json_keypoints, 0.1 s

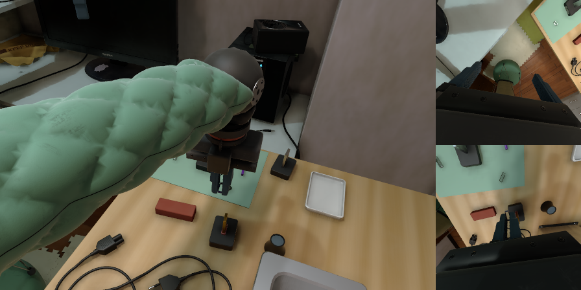R 839 -255 96, 0 0 -100, 89 -46 0, 7. L 630 120 292, 0 0 -100, 0 -100 0, 110. Camera 727 -604 516, 21 72 -66, 97 -23 5
{"right": {"points": [839.5, -254.8, 215.6, 827.5, -248.6, 95.6, 851.4, -261.1, 95.6]}, "left": {"points": [630.3, 119.8, 412.4, 630.1, 55.1, 292.3, 630.1, 185.1, 292.6]}}

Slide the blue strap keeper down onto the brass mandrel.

{"right": {"points": [839.7, -291.9, 213.1, 830.7, -287.3, 93.1, 848.7, -296.0, 93.1]}, "left": {"points": [629.8, 118.9, 412.6, 629.8, 54.2, 292.4, 629.8, 184.2, 292.7]}}
